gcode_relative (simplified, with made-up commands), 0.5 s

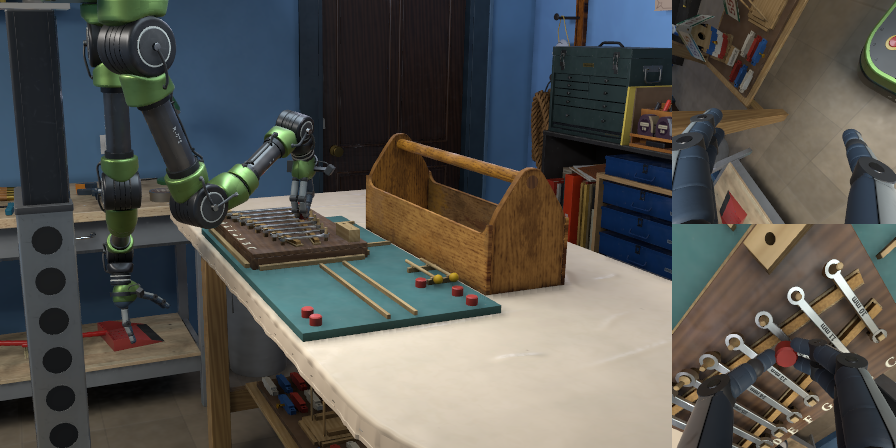R 522 32 1065, -4 -5 -100, -63 -77 6, 15, tips 0 -16 144, 12 16 146, -12 17 146. L 161 451 664, 54 2 -84, -74 -47 -49, 126, tips 0 75 145, 12 -74 147, -12 -74 147. Base. Camera -150 -1919 1528, 35 91 -23, 93 -36 0

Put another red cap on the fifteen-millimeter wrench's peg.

T1 G91 G1 X43.0 Y94.6 Z3.1 A0.1 B0.4 C2.0 S0.5
T2 G91 G1 X0.0 Y0.3 Z-0.2
